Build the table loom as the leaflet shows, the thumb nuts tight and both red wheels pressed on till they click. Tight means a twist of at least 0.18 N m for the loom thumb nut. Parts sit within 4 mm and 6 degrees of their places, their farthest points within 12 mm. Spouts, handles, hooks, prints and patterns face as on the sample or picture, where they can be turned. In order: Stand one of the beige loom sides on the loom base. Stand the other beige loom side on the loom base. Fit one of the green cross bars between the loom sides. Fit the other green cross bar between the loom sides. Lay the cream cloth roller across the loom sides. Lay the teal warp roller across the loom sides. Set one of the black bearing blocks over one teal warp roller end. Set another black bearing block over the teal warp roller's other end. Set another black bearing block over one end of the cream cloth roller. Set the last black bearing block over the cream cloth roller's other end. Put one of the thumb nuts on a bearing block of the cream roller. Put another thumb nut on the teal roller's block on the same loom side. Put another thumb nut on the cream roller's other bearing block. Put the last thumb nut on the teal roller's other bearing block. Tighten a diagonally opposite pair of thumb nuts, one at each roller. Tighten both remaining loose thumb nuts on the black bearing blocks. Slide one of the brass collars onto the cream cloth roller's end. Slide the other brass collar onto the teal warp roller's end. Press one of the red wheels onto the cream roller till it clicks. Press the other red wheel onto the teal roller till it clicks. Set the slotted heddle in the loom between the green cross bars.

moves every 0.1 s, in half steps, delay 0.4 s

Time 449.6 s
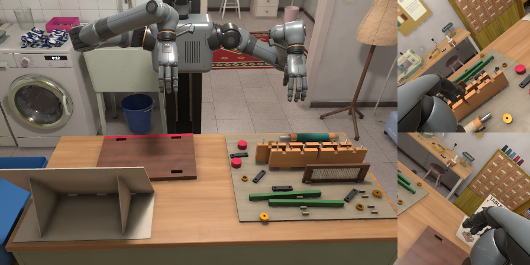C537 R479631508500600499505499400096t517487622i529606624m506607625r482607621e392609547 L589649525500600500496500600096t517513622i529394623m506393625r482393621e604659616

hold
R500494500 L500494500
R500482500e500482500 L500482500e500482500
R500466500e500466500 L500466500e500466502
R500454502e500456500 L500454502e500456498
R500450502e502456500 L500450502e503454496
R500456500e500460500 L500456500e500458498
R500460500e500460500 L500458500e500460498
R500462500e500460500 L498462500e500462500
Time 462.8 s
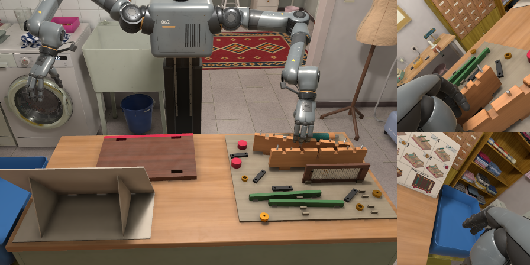C537 R359652522500600499462499407096t517487622i529606623m506607625r482607621e367571627 L595681494500600500515500599032t517477624i526429625m506429624r485429621e608611604

hold
hold
Lt500494500i499505500m500504500r500505500
hold
Li499505500m500504500
Lt500496500i499506500m500504500r500505500
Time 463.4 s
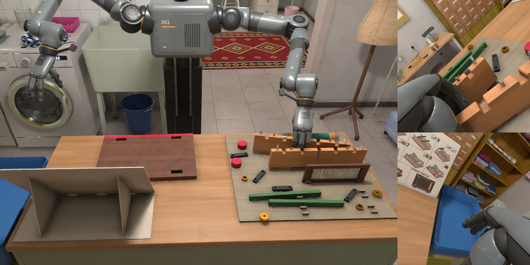C537 R359652522500600499462499407096t517487622i529606623m506607625r482607621e367571627 L595687494500600500515500599032t517477624i526429625m506429624r485429621e608615603

Lt500496500i499506500m500504500r500505500
Lt500496500i499506500m500504500
Lt500496500i499506500m500504500r500505500
Lt500501500i500501500m500504501r500505500
Lm500504500r500505500
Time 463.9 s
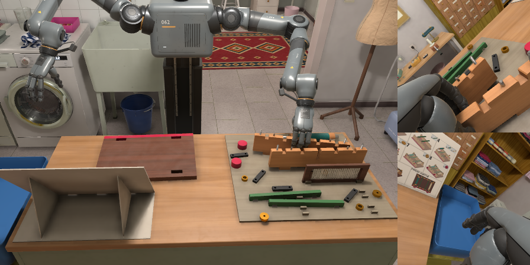C537 R359652522500600499462499407096t517487622i529606623m506607625r482607621e367571627 L595687494500600500515500599020t517471624i525436625m506434624r486435621e608615603

Li500500499m500505500r500500499
Lm500506500r500499500
Lt500497500i500502500m500501500r500501500
Lt502482495i499509497m500503498r500501500
Lt504468487i499517493m500507495r500504499
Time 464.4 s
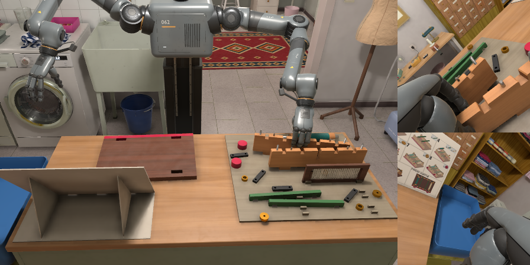C537 R359652522500600499462499407096t517487622i529606623m506607625r482607621e367571627 L595687494500600500515500599015t516472624i525440625m506440625r486441621e608615603

Lt505460481i498522490m500511494r500506498
Lm500512494
Li498522490
hold
Lr501507497
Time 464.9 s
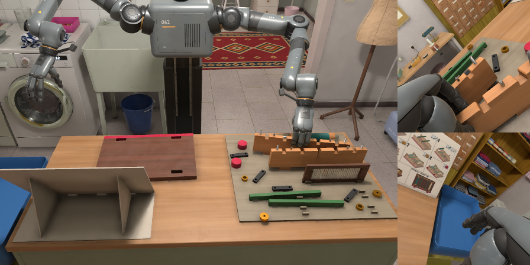C537 R359652522500600499462499407096t517487622i529606623m506607625r482607621e367571627 L595687494500600500515500599011t516469623i525442624m506441625r486441621e608615603

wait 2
L500476500
L496450499
L482420497500498500500
L463404493
L437408487500498500500
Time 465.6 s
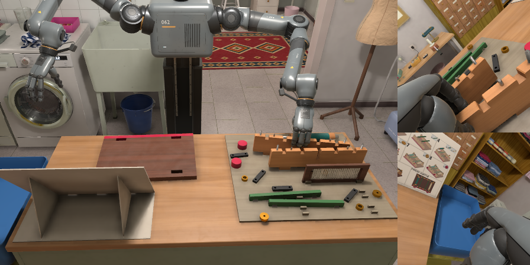C537 R359652522500600499462499407096t517487622i529606623m506607625r482607621e367571627 L595687494500600501515499599010t516468623i525442625m506441625r486442621e608615603

L416422479500496500500
L403440477500496500500
L399452476500496500500e489524449
L393464475500496500500e482526438
L389470474498496500500
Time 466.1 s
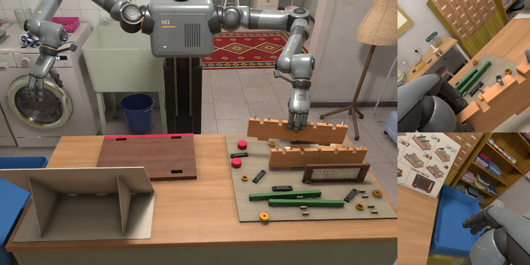C537 R359652522500600499462499407096t517487622i529606623m506607625r482607621e367571627 L584666492500600500513500599010t516468623i525442625m506442625r486442621e608608603

L387478474498496500500
L387484474500496500500
L387490474500496500500
L387492474498496500500
L387496474498496500500
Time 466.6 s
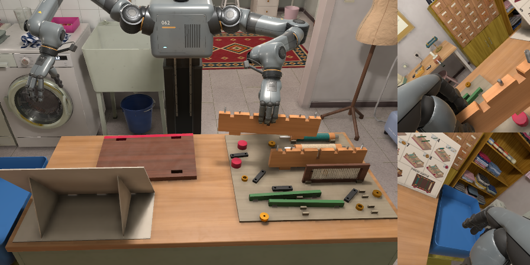C537 R359652522500600499462499407096t517487622i529606623m506607625r482607621e367572627 L555655484500600500508500600010t516468623i525442625m506442625r486442621e604614589

L384500476498496500500
L384506476498496500500
L387508474498496500500e420506437
L389510474500494500500e415500442
L388514476500494500500e409502450
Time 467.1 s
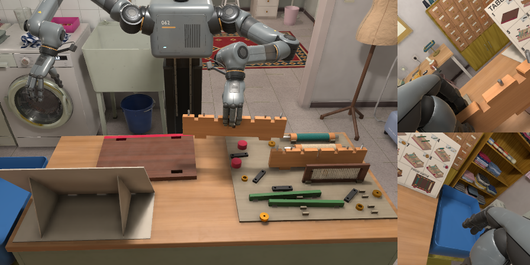C537 R359652522500600499462499407096t517487622i529606623m506607625r482607621e367572627 L524653477500600499504501600010t516468623i525442625m506442625r486442621e590623567

L388520476498496500500e406504457
L389524474498496500500e401502464
L391528475498496500500e397498472
L392532477498496502500
L396542478498496502500
